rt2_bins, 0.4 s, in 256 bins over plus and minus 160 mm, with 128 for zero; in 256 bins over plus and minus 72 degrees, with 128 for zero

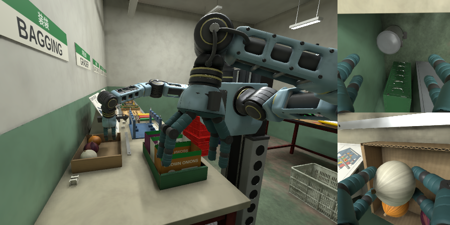R 605 -200 879, 1 -47 -88, -1 88 -47, 46, tips 19 -31 131, 19 32 131, -19 33 131, -19 -32 131. L 423 397 1021, 17 11 -98, -99 2 -17, 98, tips 19 57 131, 19 -57 131, -19 -57 131, -19 57 131. Base. Camera 552 637 1158, -31 -93 -19, -95 31 3

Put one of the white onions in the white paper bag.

0 103 161 190 134 124 111 182 128 128 128 128 128 128 128 128 128 128 128 128 128 128 128 128 128 128 31 128 128 128 128 128 128 128 128 128 128 128 128 128 128 128
